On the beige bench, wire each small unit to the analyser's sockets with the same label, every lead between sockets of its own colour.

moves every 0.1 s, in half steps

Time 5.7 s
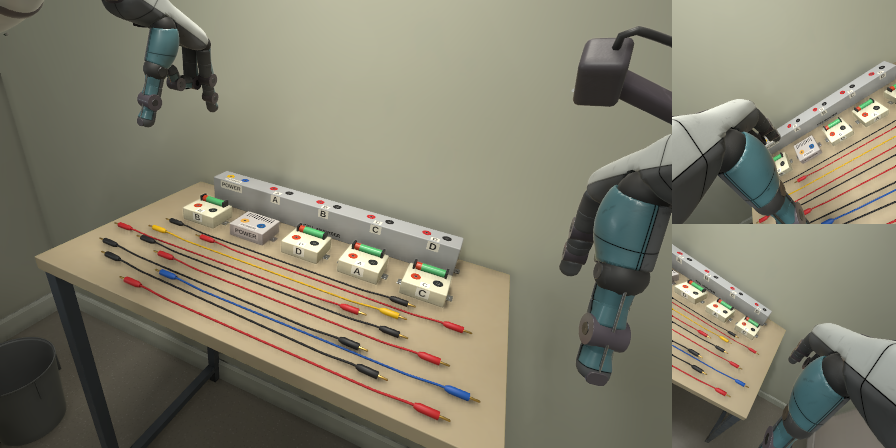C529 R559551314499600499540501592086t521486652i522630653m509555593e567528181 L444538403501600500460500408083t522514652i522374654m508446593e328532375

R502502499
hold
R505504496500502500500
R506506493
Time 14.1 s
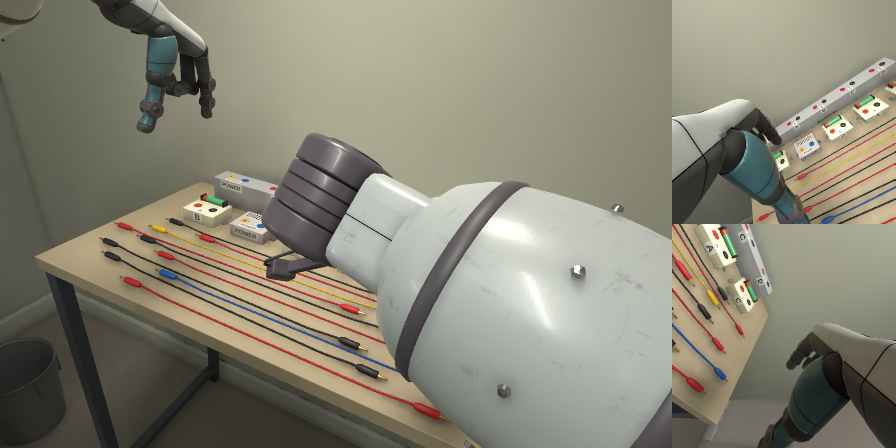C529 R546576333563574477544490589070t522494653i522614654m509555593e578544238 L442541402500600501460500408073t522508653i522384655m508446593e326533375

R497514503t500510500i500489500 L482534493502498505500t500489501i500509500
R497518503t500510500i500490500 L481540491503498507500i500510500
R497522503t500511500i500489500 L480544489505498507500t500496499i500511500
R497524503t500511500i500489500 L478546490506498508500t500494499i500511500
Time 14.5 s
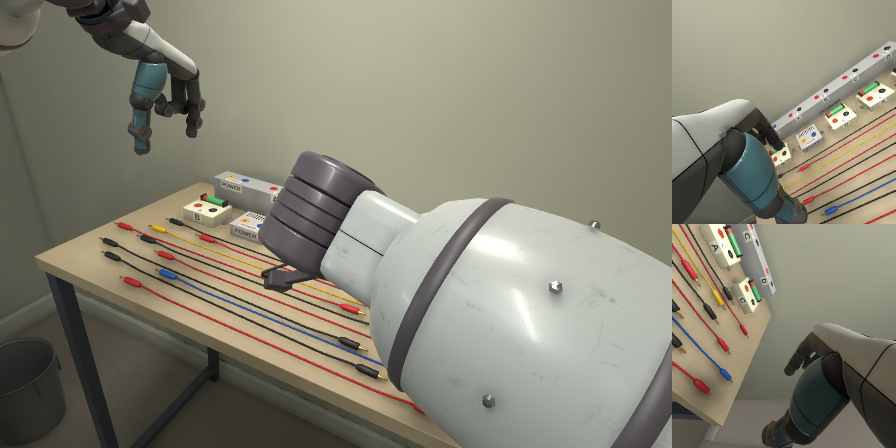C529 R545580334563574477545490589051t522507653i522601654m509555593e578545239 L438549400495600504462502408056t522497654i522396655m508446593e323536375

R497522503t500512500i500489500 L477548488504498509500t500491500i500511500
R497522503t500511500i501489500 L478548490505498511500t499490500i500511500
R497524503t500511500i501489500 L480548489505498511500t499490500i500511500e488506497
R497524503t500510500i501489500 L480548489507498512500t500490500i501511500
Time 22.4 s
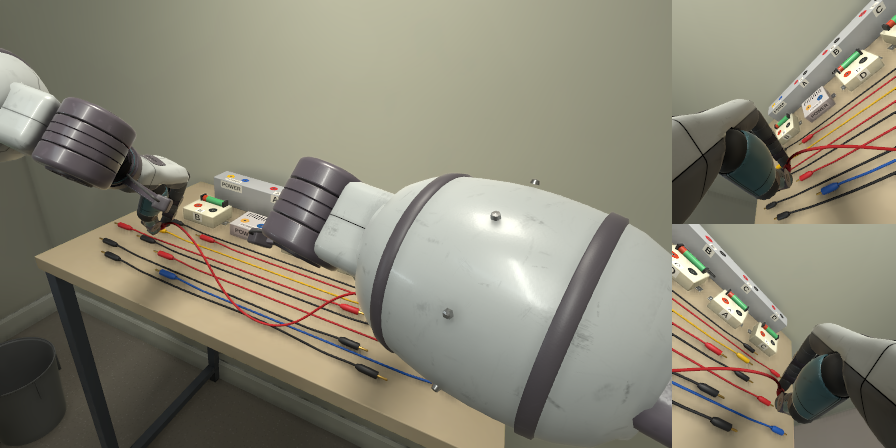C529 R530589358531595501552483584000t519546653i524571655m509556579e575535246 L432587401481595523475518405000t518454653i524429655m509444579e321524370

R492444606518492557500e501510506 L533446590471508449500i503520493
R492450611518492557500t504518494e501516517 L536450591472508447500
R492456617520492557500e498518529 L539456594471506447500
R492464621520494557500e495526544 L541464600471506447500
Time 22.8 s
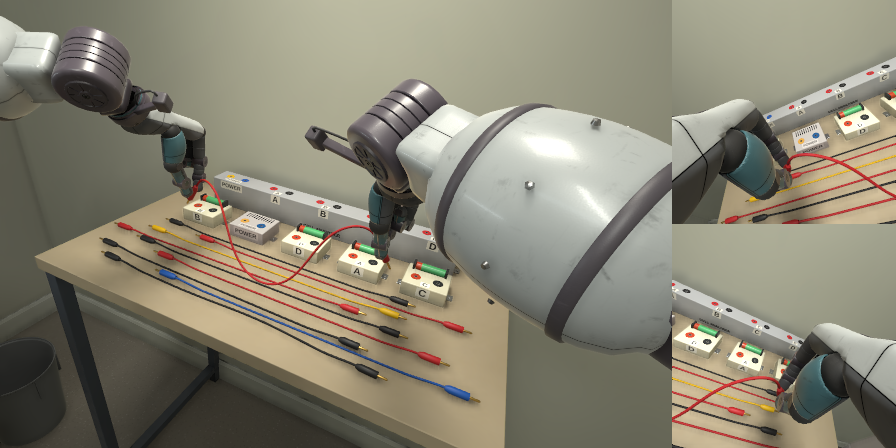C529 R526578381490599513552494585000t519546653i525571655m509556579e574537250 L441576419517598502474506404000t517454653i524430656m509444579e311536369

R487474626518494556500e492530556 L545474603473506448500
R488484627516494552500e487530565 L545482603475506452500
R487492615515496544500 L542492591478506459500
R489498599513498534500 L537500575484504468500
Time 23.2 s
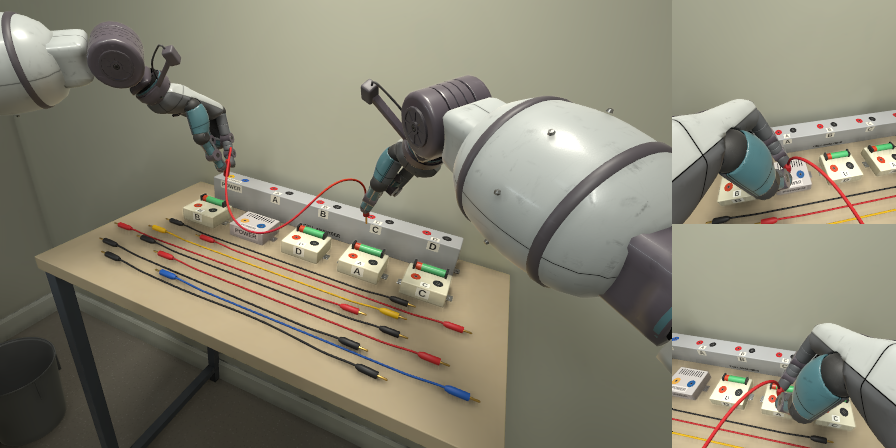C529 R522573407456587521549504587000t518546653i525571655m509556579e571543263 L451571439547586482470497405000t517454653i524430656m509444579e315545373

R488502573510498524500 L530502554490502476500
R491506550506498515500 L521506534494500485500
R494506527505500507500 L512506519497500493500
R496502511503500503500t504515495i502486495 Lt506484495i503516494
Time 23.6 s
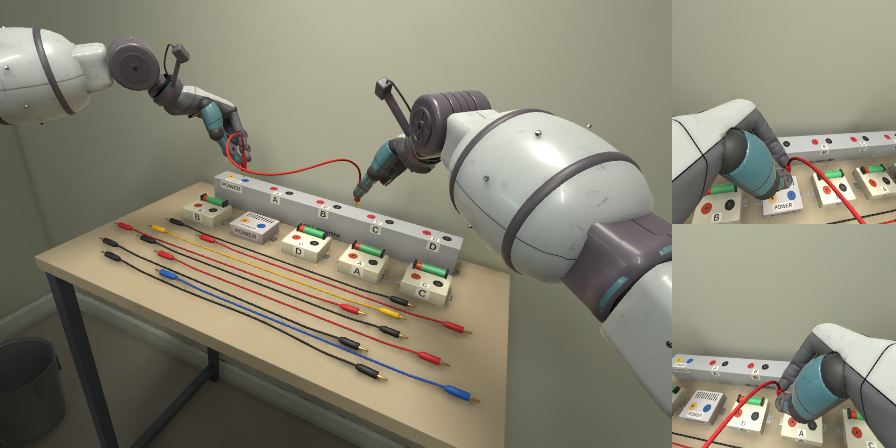C529 R520573419445580524547506588000t518546653i525571655m509556579e569547272 L456571447556579477468495405000t517454653i524430656m509444579e320550376

R498502501t504509497i501491497m500500499 Lt505490498i502510497
Rt504508498i501492498 Lt505491498i501509497
Li501509497
Rt503509498 Lt504489497
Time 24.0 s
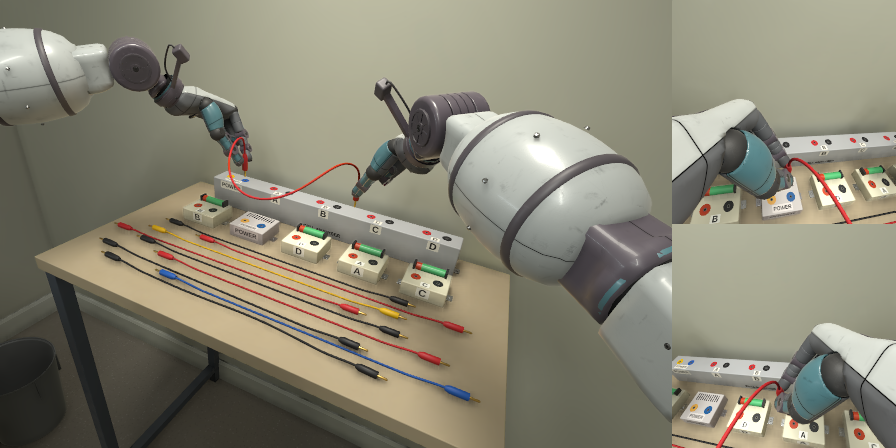C529 R520573419445580525547505588000t519545653i525572655m509556578e569547272 L456570447557579477468495405000t519455653i524429656m509444579e320550376

hold
R500502500 L500502500
hold
hold
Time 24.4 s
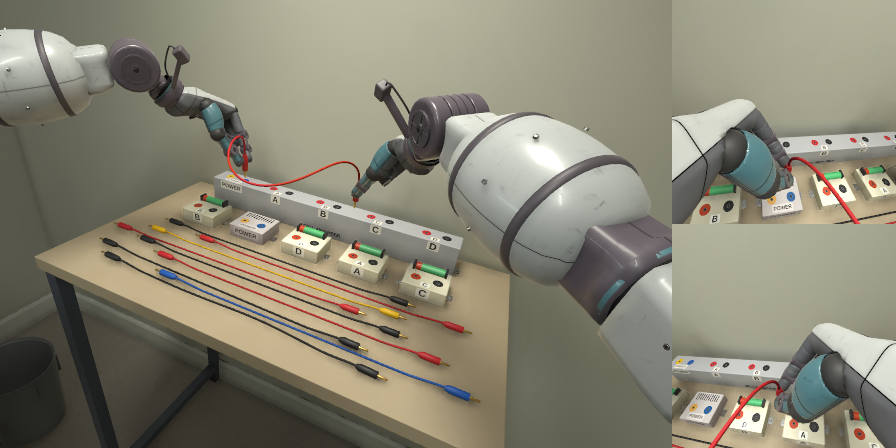C529 R520573419445580525547505588000t520545653i525572655m509556578e569547272 L456571447557579477468495405000t519455653i524429656m509444579e320550376

hold
hold
hold
hold
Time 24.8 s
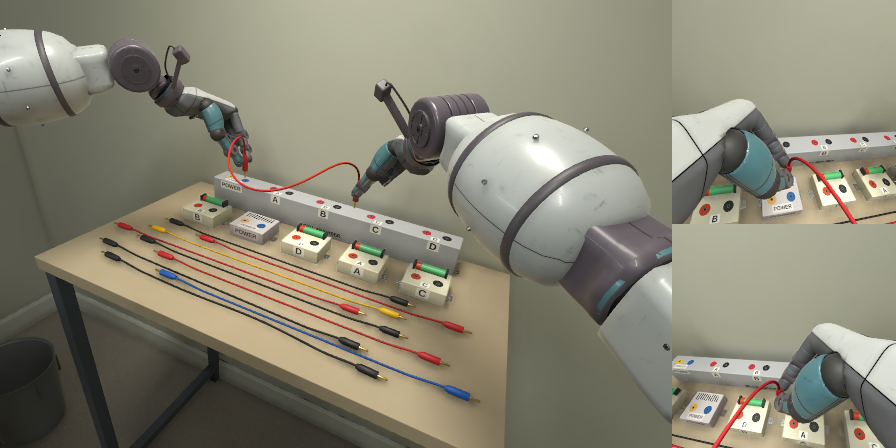C529 R520573419445580525547505588000t520545653i525572655m509556578e569547272 L456571447557579477468495405000t519455653i524429656m509444579e320550376

hold
hold
R501500502500502500500 L506500515e510494502
R501498502500504500500 L514498531
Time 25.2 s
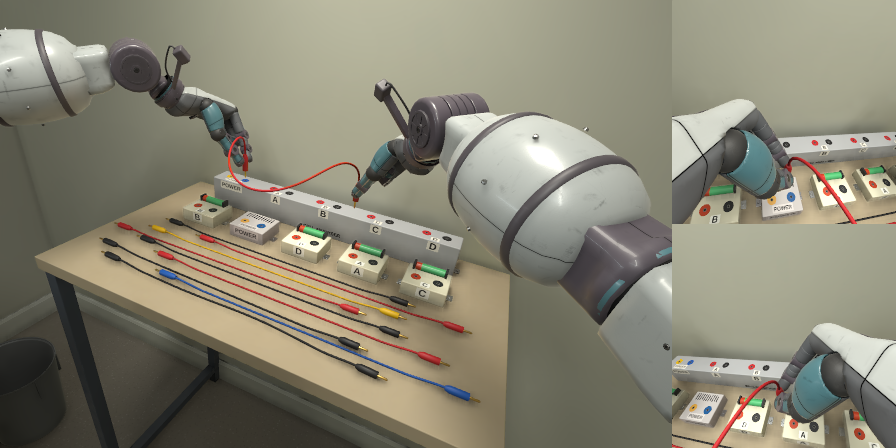C529 R520573419445580525548506588000t520545653i525572655m509556578e569547272 L457571448557579477468495405000t519455653i524429656m509444579e320549376

R503500503500508500500 L522498556500502500500
R508508503499512498500t501509497m500500501 L528506575500504500500
R509518505499518498500 L535510590500506500500e588508527
R507534506499524498500 L536520591501506502500t503487496i502511496e595508524
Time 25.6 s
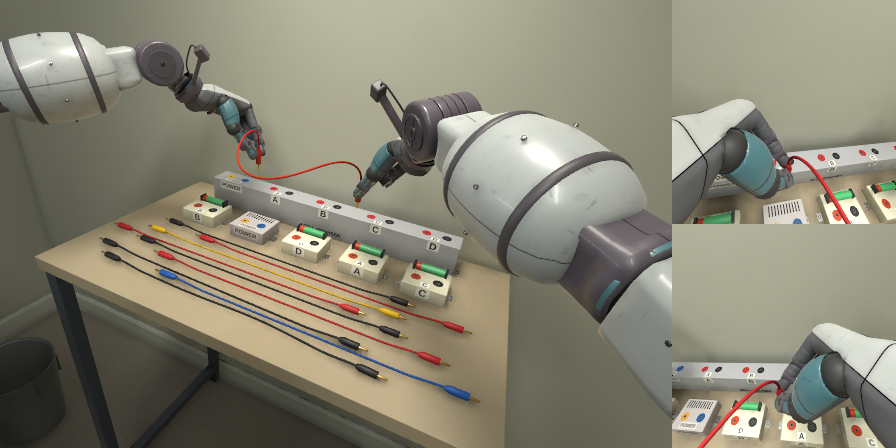C529 R521574420448580529555505583000t519545653i525572655m509556578e569546271 L462571463556579474465494406000t519455653i524429656m509444579e334551381

R503560503501526497500 L532532582501506502500t503485496i502513496
R503580501500526496500t503510497i501491497e500512504 L525544568503506501500t503484495i503515495
R503586501498520496500 L516550547t504482494i503517494
R499574503499514498500 L509546526502502499500t504481493i503519493
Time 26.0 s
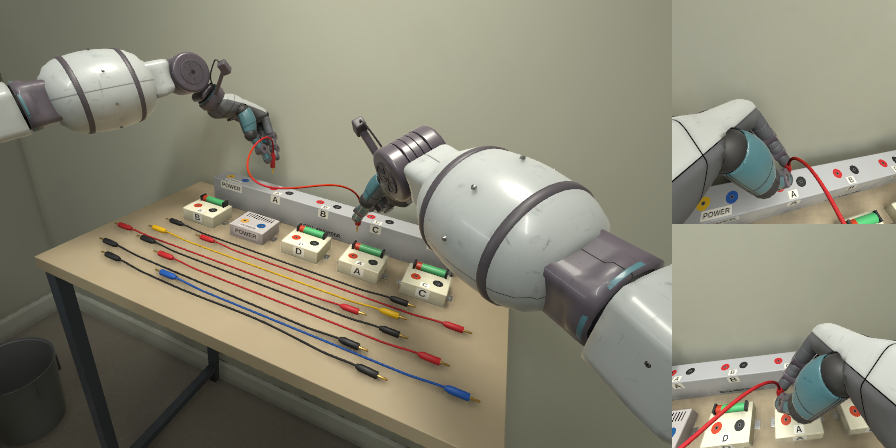C529 R522589421456581538569504572000t519546653i524572655m509556579e569548272 L468580477554579472461494408000t518454653i525429656m509444579e352556384

R500562500t502509497i501492497 L503540512t504480493i503520493
R499548498e501514502 L502532504t504486495i502514495
R501534497t502509498 L501524502t504491498i501510497
R500518500 L500518500
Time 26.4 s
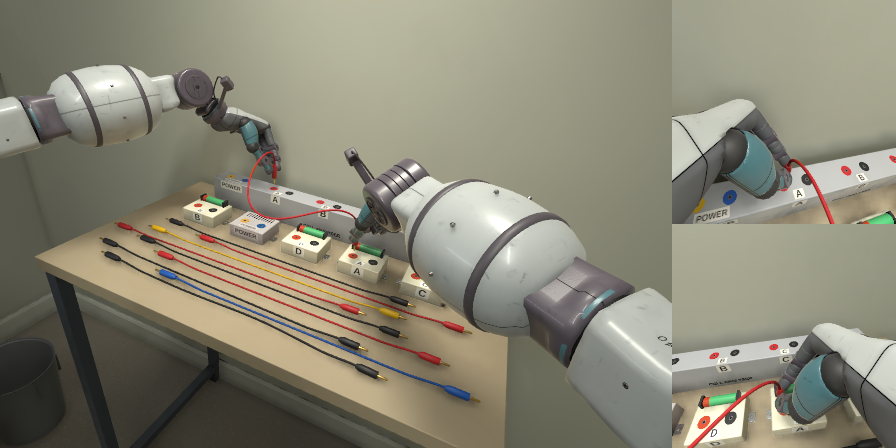C529 R522600421457581539571504570000t519545653i524572655m509556579e569552272 L468587479554579472460495408000t518454653i525429656m509444579e353560385

R500512500
Lt504490497i501509497
L500500500
hold
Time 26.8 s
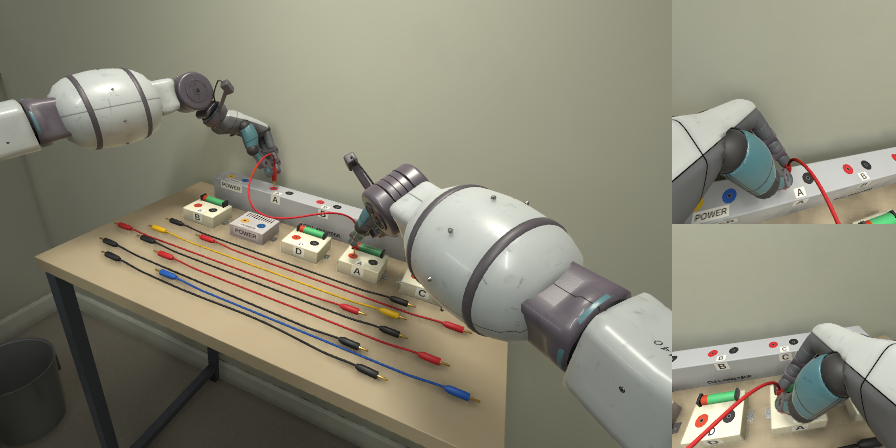C529 R522601421457581539571504570000t518546653i524572655m509556579e569553273 L468588479554579472461495408000t518454653i524429656m509444579e353561385

hold
hold
hold
R500498500
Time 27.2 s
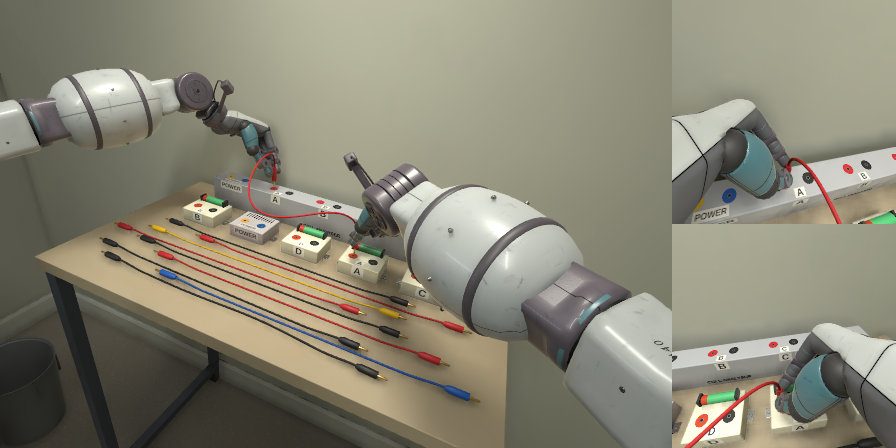C529 R522601421457581539571504570000t518546653i524572655m509556579e569553273 L468588479554579472461495408000t518454653i524429656m509444579e353561385

hold
hold
hold
R499504498 L500502500
R499508498 L499506498
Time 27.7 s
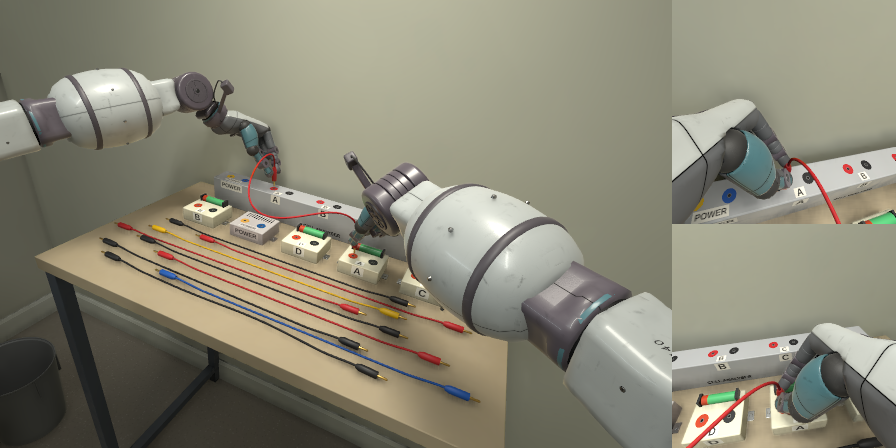C529 R522601421457581539571504570000t518546653i524572655m509556579e569553272 L468588479554579472461495408000t518454653i524429656m509444579e353561385

R500510500 L499510498
R500512500 L500510500
R500514500 L500512500
R500512500 L500512500
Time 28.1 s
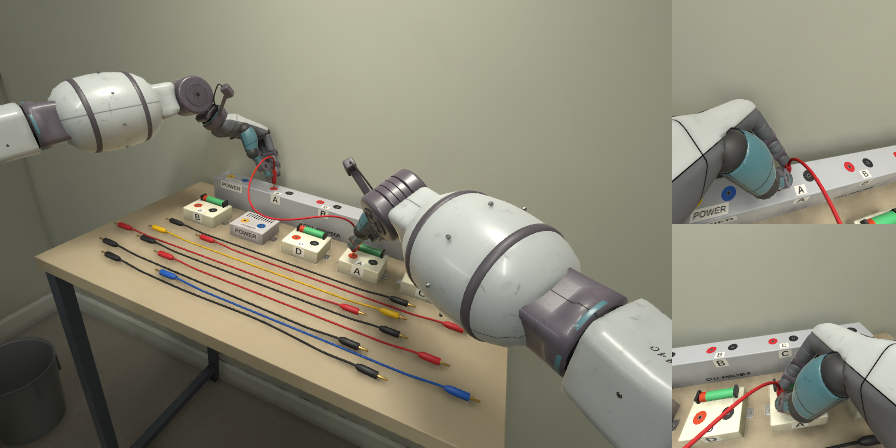C529 R522604420457581539571504570000t519546653i524572655m509556579e570554272 L468591479554579472461495408000t518454653i524429656m509444579e352562385

R500506500 L500510500e501496502
R500504500
Rt502511496i501490497 Lt504488496i502511496
Rt503513496i502488497 L500504500t503490497i501509497
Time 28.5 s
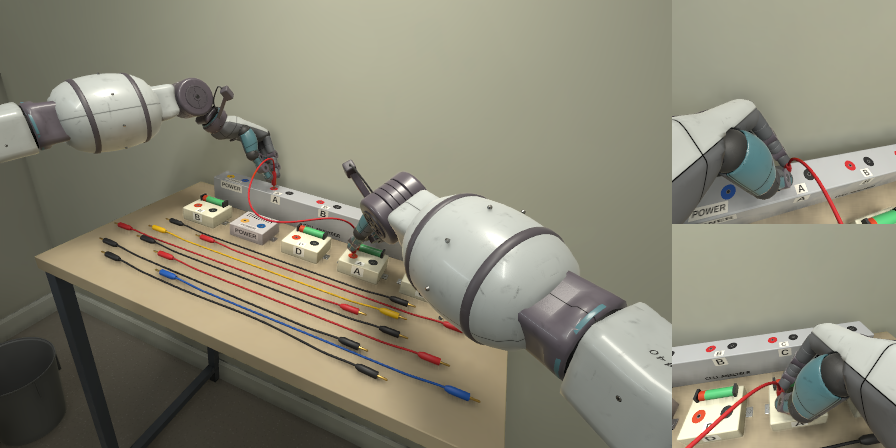C529 R522605420457581539571504570000t519546653i524572655m509556579e570555272 L468591478554579472461495408000t518454653i524429655m509444579e352561385

Rt503515495i502486496 Lt503488497i501511497
Rt503516495i503484495 Lt504486496i502513496
R501504502t503519493i503482493 Lt504484495i503516495
R499510503 L501510502t504482494i503518494
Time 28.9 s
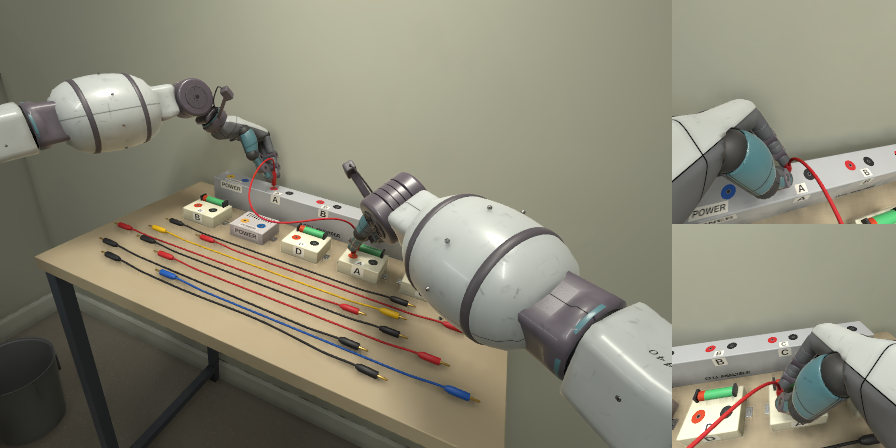C529 R522605420457581539571504570000t518546653i525571655m509556579e570555272 L468591478554579472461495408000t519454653i525429656m509444579e352561385

R499516503t503517494i502484494 L501516502t504480493i502520493
R499522503t505518494i503482494 L501524502i502519493
R502528504i503482493 L501530502
R502534504498500501500 L502534504
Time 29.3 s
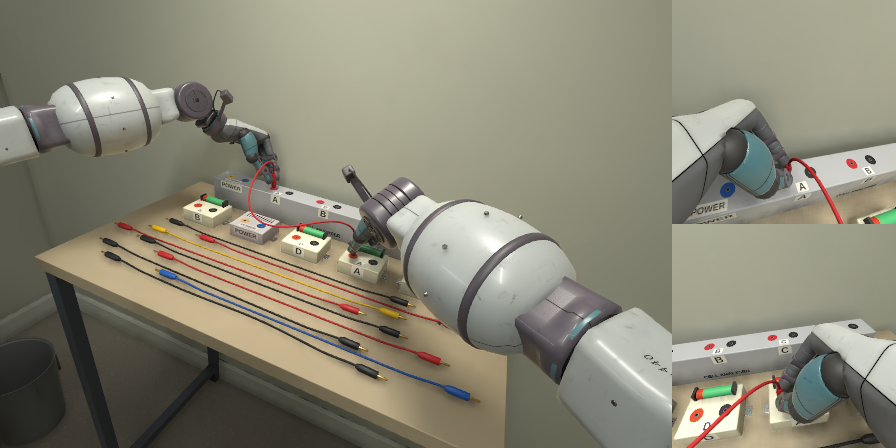C529 R522607420457581539571504570000t519547652i525571655m509556579e570557273 L468593478555579473461495408000t518454653i524429655m509444579e352563385

R500536504e498506505 L502540504499500503500
R500534504 L503536503
R498530505 L503530503t505482494i504520492
R498518505 L503520503
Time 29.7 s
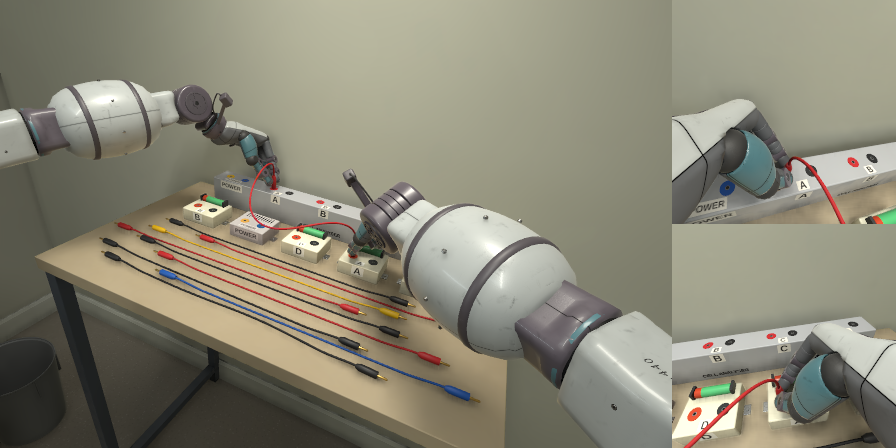C529 R522608420457581540571503570000t520547652i525571655m509556579e569557273 L468594479555579473461496408000t519454653i524429656m509444579e352564385

R497508503 L503508503
R497506503 L503504501
hold
hold
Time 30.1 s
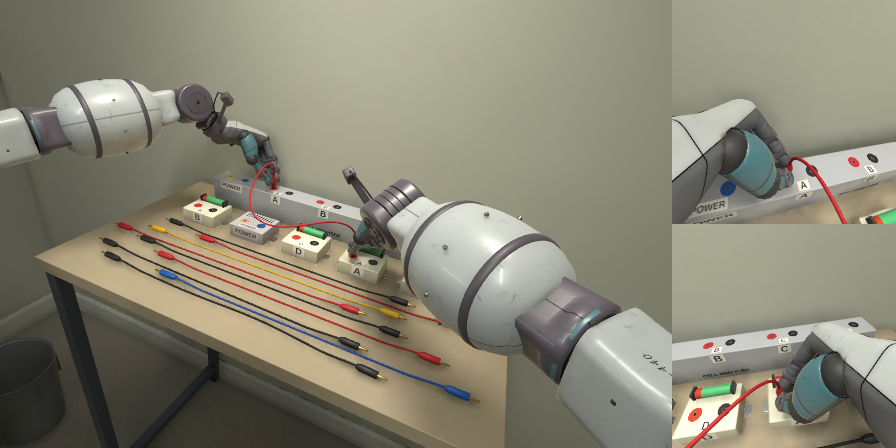C529 R522607421457581539571504570000t519547652i525571655m509556579e569556273 L468594479554579472461495408000t520454653i526429655m509444579e352563385

L503506501
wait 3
Rt504513496i502486495 Lt503486496i501515495
Rt501504499i500495499 Lt501495499i500505499
Rt500499500i500501500 Lt500501500i500499500
hold
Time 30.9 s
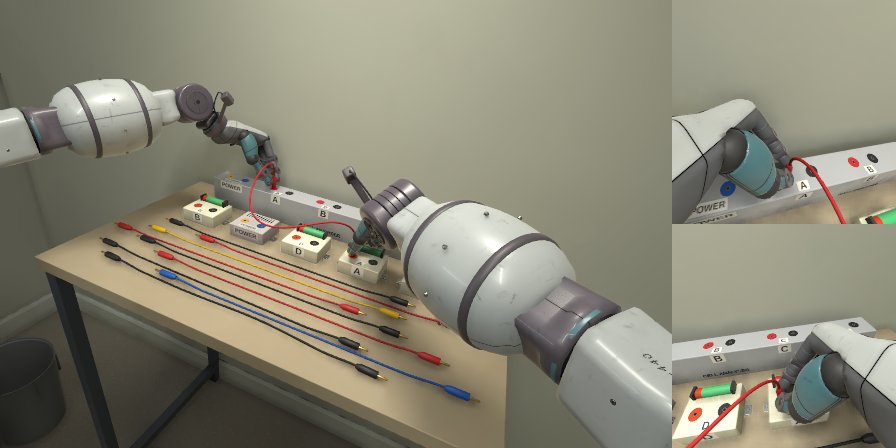C529 R522607420457581539571504570000t519546653i525572655m509556579e569556273 L468594479554579472461495408000t519455653i526429656m509444579e352563385

Rt500499500 Lt500501500
Rt500499500i500501500 Li500499500
Rt500497500i499503500 Lt500503500i500497500
Rt501492500i499507499m500499504 Lt501507499i499493499m500501504
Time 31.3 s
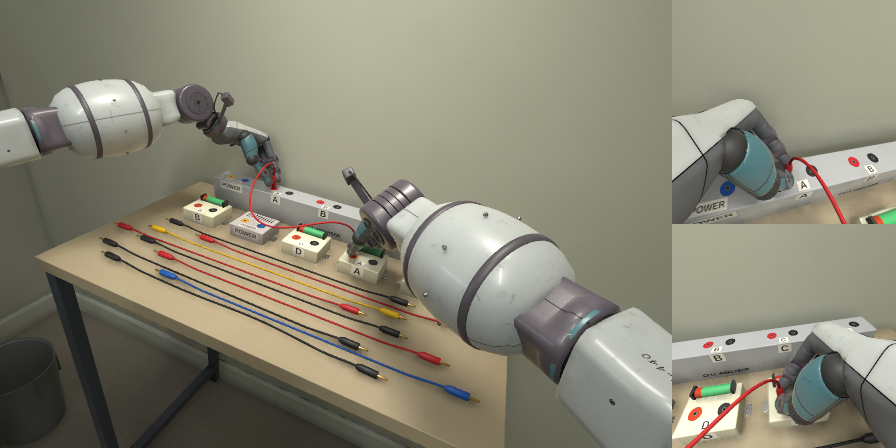C529 R522608421457581539571504570000t518545652i525574655m509556579e569556273 L468595479554580472461494408000t519456653i526427656m509444579e352563385

Rt502491500i498506499m500498508 Lt502509500i498493499m500502508
Rt503494501i499503500m500499509 Lt502505500i498496499m500502509
R501496497t502498501m500501505 L498496501i498499500m499501509
R507488495m500501504 L495490502t500499500m499500506
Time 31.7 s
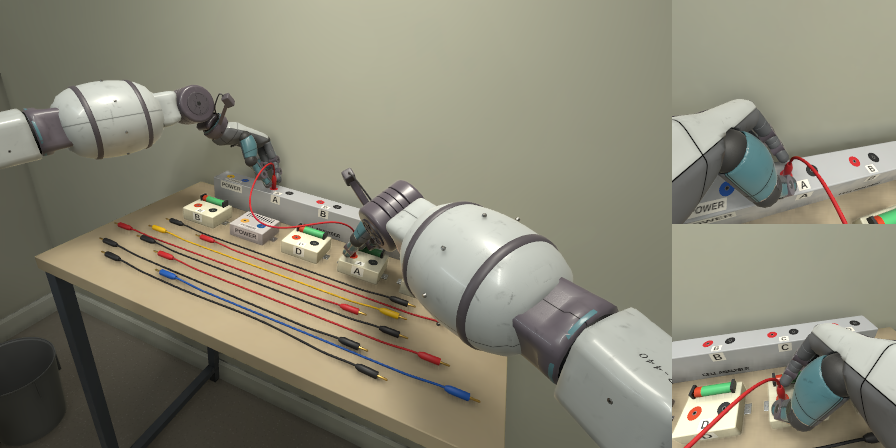C529 R522608421457581539571505570010t521536653i523580655m509554587e569556273 L468595479554580472461494408010t521464653i524421655m509446587e352563385

R513478490 L487482506t500499500m500500503
R521462482m500500503 L479468511m500499502
R527446473m500500502e513474464 L470454515
R537426464498500496500m500500502e513464459 L460436518502500504500
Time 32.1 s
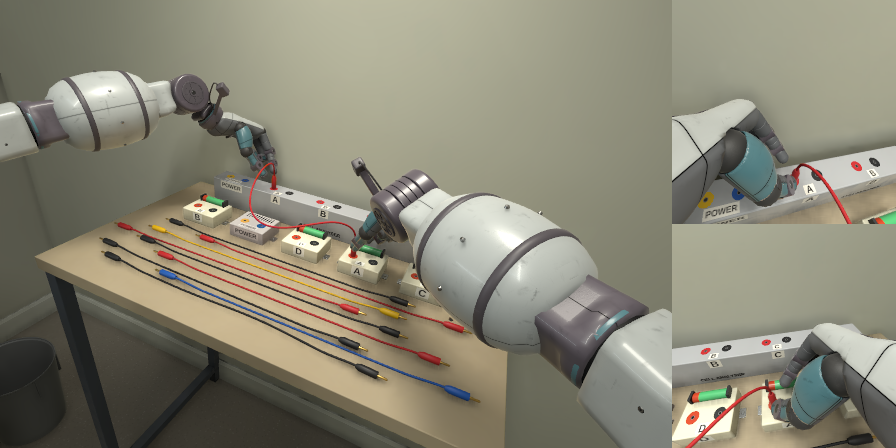C529 R526601417457581539571504570010t521537653i523579655m509555591e571553268 L464589481554580472461494408009t521463653i523421655m509446592e352561384

R539414459494498492500e510456463 L450428511504500509500m500500501
R523428464485496476500m500499502e496446486 L446436486513498525500
R506446469476492460500 L446454460523496542500e441422484
R492468471470490452500e484454518 L444476442527496552500e431418478
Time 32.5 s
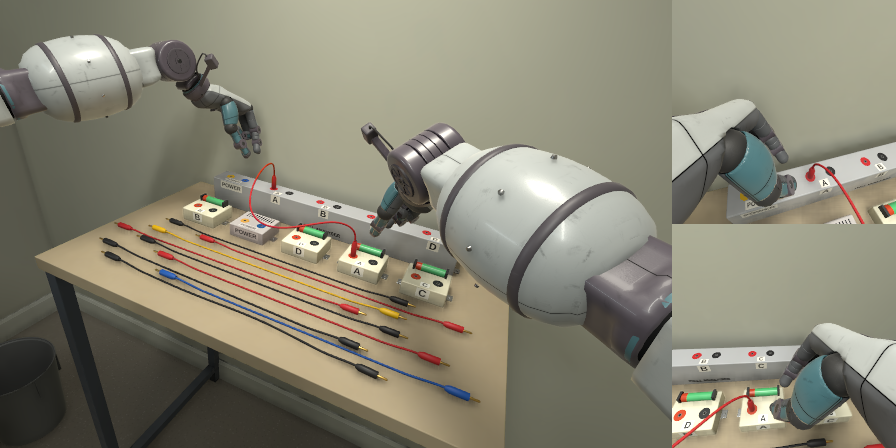C529 R532587409469591530569500572010t521537653i523579655m509554593e571542265 L453577479539590481463496407009t521463653i523421655m509446593e344549383

R492478473469490450500e472444536 L441488434527496552500e435428476
R494504470469492448500e469446540 L440510428525496552500e441446475
R492504473471492447500e467444539 L442512427527496552500e451448478
R492522466469492448500e469458540 L438530427525496552500e457464477
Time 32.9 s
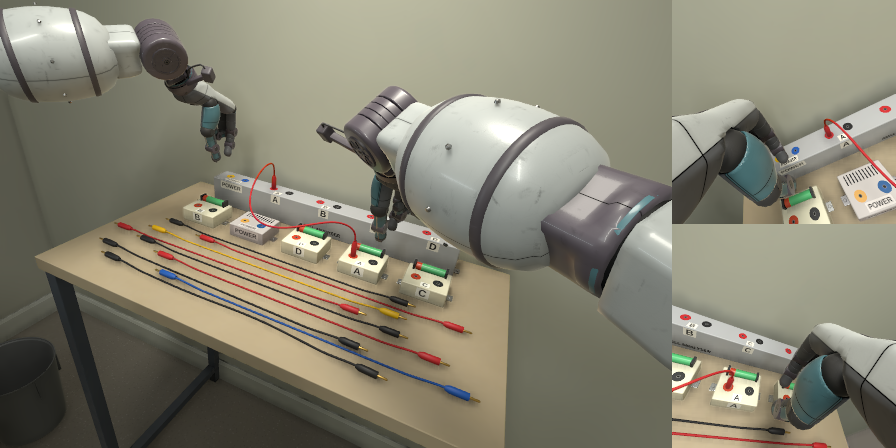C529 R532585402503600509562491578010t521537653i523579655m509554593e566532271 L438577465505600501467502406009t521463653i523421655m509446593e331536377

R494526466469490450500e468462538 L436540428525496552500e466472482
R497538464469490450500e469470540 L437552429525496552500e476476484
R500550465469492450500e468478542 L435564432523496553500e485484491
R502566464469492450500e468488547 L440580437523496553500e497496499
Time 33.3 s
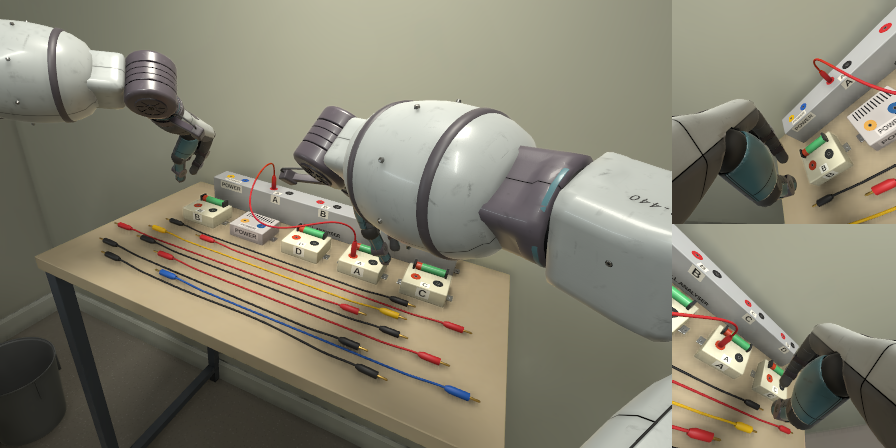C529 R533592393538592490553488584010t521537653i523579655m509554593e560526279 L423587451468593519468509406009t521463653i523421655m509446593e324532374

R502578469473492453500e470498550 L444594446522496549500e509508505
R502584475477494462500e473510549 L459594461518496540500e520514511
R502578484484496472500e478518545 L474586474513498529500e528518514
R501562493491498484500e486520532 L489566485508498518500
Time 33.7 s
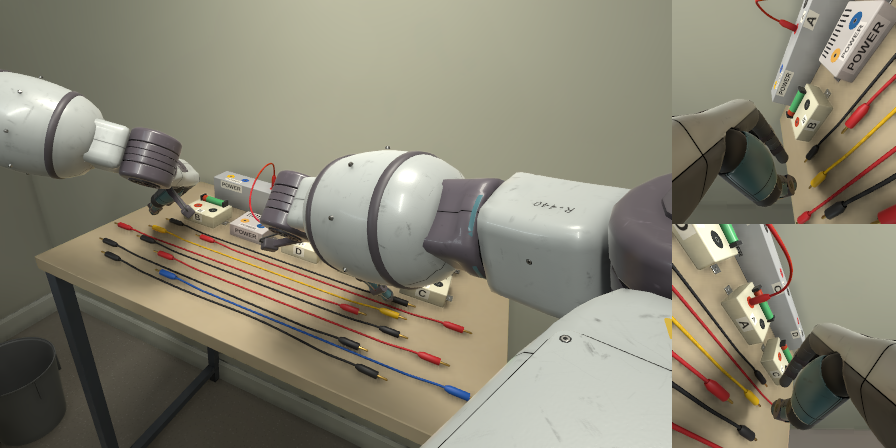C529 R535607387562576479545488588010t521537653i523579655m509554593e555527288 L412605443444577531467513406009t521463653i523421655m509446593e326534375

R501544497495498493500e493514518 L495544493
R501520497e497508508 L499522498499500503500
R499506498
R497500499
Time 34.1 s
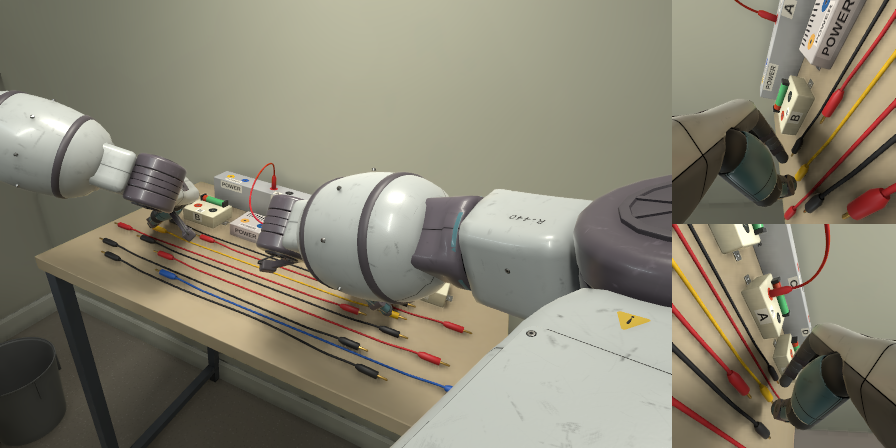C529 R535613386564573478544488589010t521537653i523579655m509554593e554529290 L412611442441574531467513406009t521463653i523421655m509446593e328536376

hold
R500502500 L500502500501500502500
R501508502498500496500 L502508499502500504500
R501514502497502493500 L502516499503500507500
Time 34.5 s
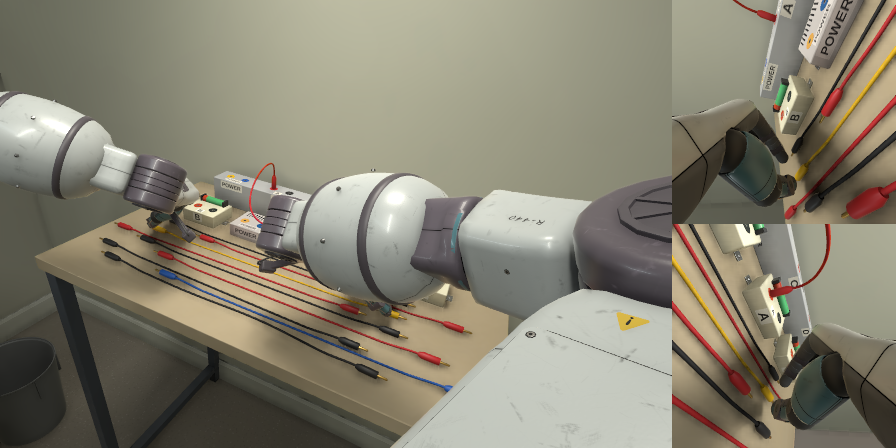C529 R535613386565573477544488589010t521537653i523579655m509554593e553529291 L412611442440573532467513407009t521463653i523421655m509446593e329537377

R498522501494502485500 L503524501506498513500
R496528502492502482500 L503528501508498518500
R497530503492502482500 L504528500508498518500
R497526503494502485500 L504526498506498515500
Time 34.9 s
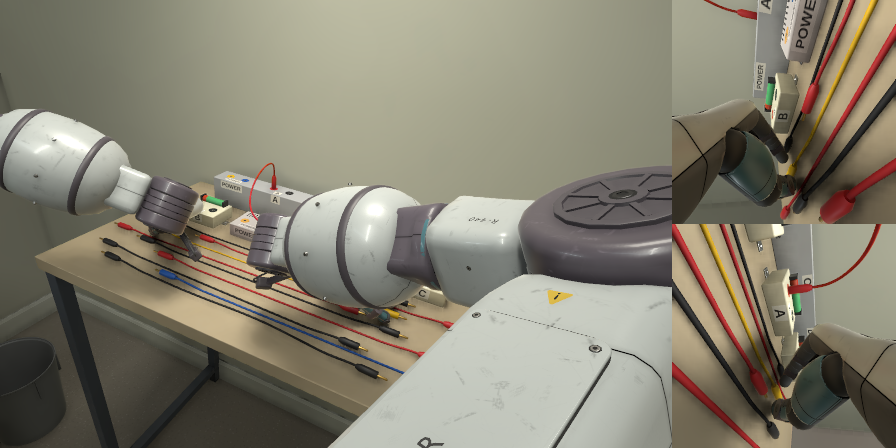C529 R535618386572564473544488589010t521537653i523579655m509554593e549532298 L412616442432565534467514407009t521463653i523421655m509446593e336539379

R498520501 L501520497504500509500
R499518498t503500500e491502510 L497518499
Re500500500 L496516502t505502501
Rt506498501 Lt507503502e500500500
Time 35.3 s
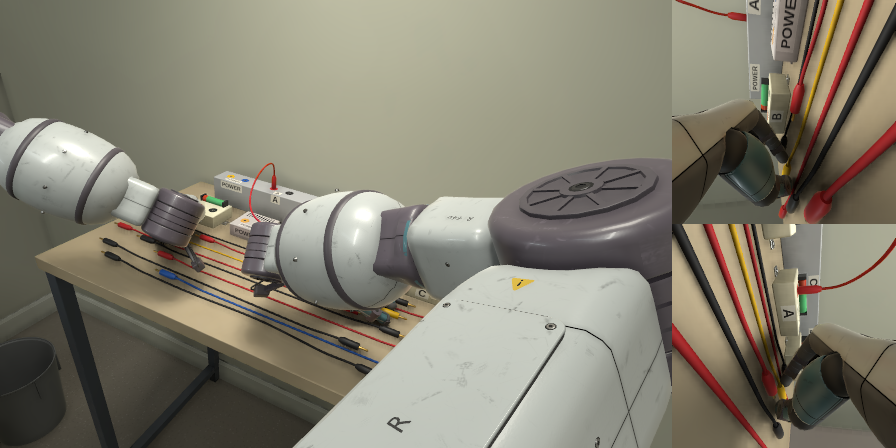C529 R535620386575560472544487589008t517539652i523580655m509554593e547532301 L412618442429561535466514407007t516460652i523421655m509446593e339540380

Rt507497501i500498500 Lt508504502
Rt508497501 Lt509504502
Rt507500501i501496500 Lt508501501i500502500
R505514502t505503501i501494500 L495514502t506497501i501505500
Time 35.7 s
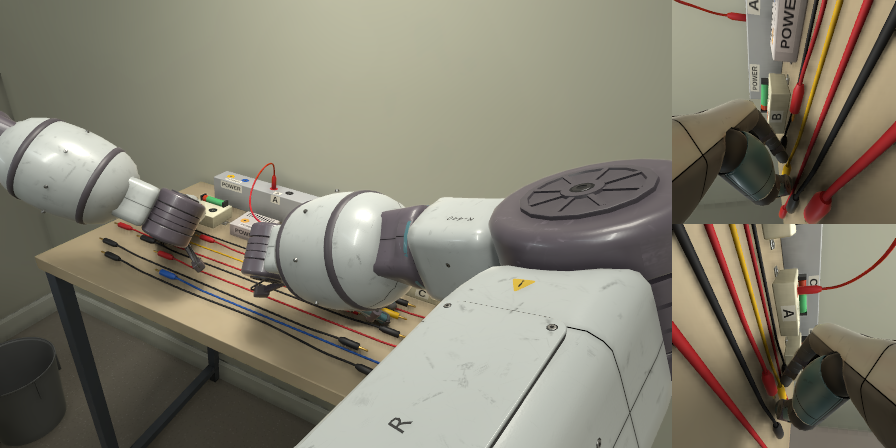C529 R535620386575560472544487589008t517539652i523580656m509554593e547532301 L412618442429561535466514407006t516460652i523421655m509446593e340539380

Ri501492500 L494514501t505497501
R506514504500500500500t505504500i501492499 Lt505497501i501506500
R506514504t505506500i501491499 Lt505496501i501508500
Rt505506500i502490499 Lt505496500i501508499
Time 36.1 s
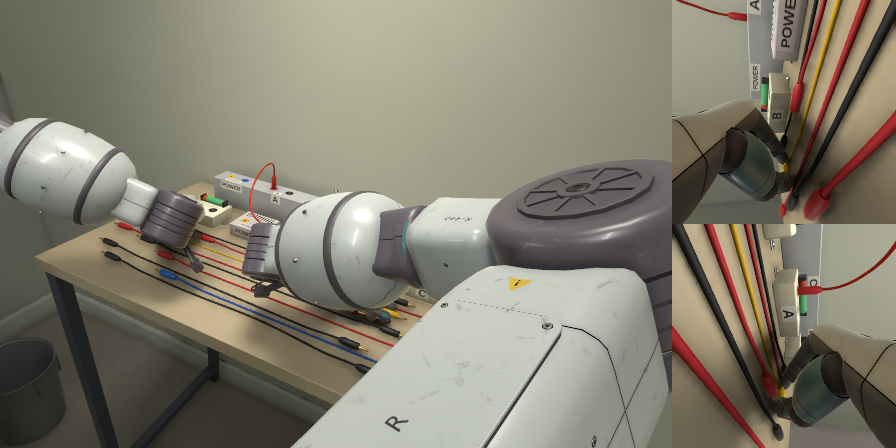C529 R535620387575560472544486589003t517542653i524575656m509554593e546532301 L412618441429561536466515407002t516457653i523423656m509446593e339539380

Ri501491499 Lt505494500i502510499
Rt504505500i502490498 Lt505494500i502511499
R504512500t504503499 L496514502i501511498
R504506498500500504500t505509497i503485495m500500497 L496506502497500497500t505497499i502510497
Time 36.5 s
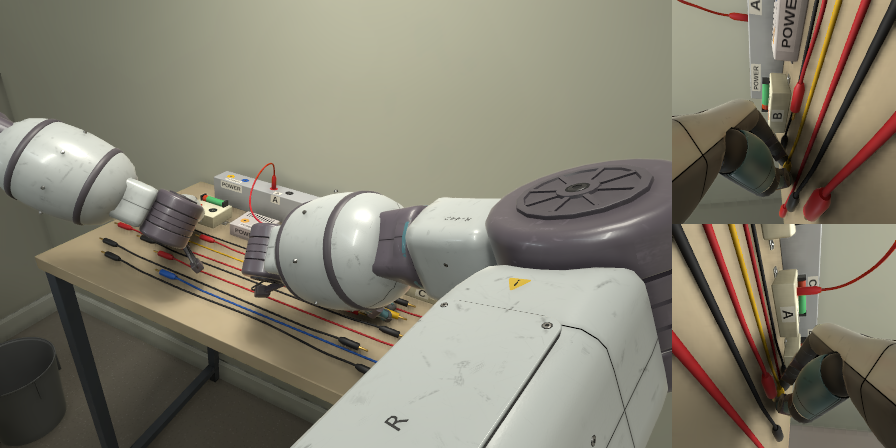C529 R535620387575560472544486589000t518545653i524573657m509554593e546532301 L412618441429561536466515407000t517453654i523426657m509446593e339539380

R501496497501500508500t505514495i504479493m500499496 L496496500495500493500t505491497i503516495m500500497
R496482491503500516500t505516495i504478492 L494482492492500486500t505484494i503521492m500501496
R490470482507498521500t503516495i503480493m500500496 L493470484489500479500t504483494i503520493
R487458475512498527500t503517495m500500496e541482439 L489458474486500473500t503484495i503517494m500500496e434486479
